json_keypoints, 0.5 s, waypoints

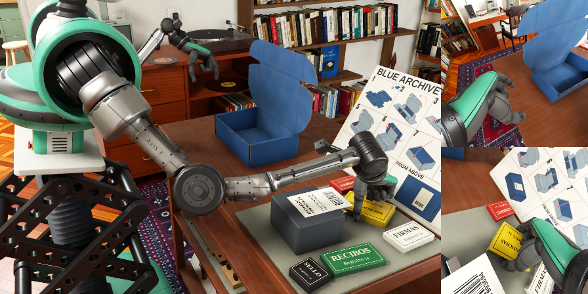R 603 -426 751, -1 0 -100, 89 46 -1, 54, tips 15 2 124, 15 100 125, 6 43 74, -10 40 66, -22 39 60. L 502 274 891, -8 -47 -88, -99 15 1, 44, tips 15 -6 124, 15 -87 126, 6 -43 74, -10 -40 66, -21 -39 60. Base. Camera -4 -962 1298, 37 81 -46, 91 -42 -2
{"right": {"points": [604.4, -426.1, 870.8, 570.3, -443.6, 751.1, 636.3, -409.3, 750.4], "thumb": [15.3, 2.4, 124.0], "index": [14.9, 100.4, 125.4], "middle": [6.2, 43.2, 74.3], "ring": [-9.7, 40.2, 65.7], "little": [-21.7, 39.0, 59.5]}, "left": {"points": [510.9, 330.0, 996.6, 470.0, 279.1, 890.9, 533.1, 269.3, 890.6], "thumb": [15.3, -6.4, 124.1], "index": [15.3, -87.2, 125.6], "middle": [6.1, -43.4, 74.4], "ring": [-9.8, -40.0, 66.3], "little": [-21.4, -38.9, 59.6]}, "base": [0.0, 0.0, 0.000]}

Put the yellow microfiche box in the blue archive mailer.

{"right": {"points": [605.1, -425.8, 869.4, 580.6, -438.1, 749.6, 627.4, -413.9, 749.1], "thumb": [16.3, 33.1, 121.6], "index": [15.9, 71.2, 128.0], "middle": [6.2, 43.3, 69.2], "ring": [-9.7, 40.2, 61.0], "little": [-20.3, 39.1, 55.3]}, "left": {"points": [511.4, 329.8, 996.4, 470.8, 278.9, 890.7, 533.3, 269.1, 890.4], "thumb": [14.6, -7.1, 124.2], "index": [15.2, -87.8, 125.2], "middle": [6.1, -43.5, 74.3], "ring": [-9.9, -40.0, 65.4], "little": [-21.2, -38.9, 59.7]}, "base": [0.1, 0.0, 0.000]}
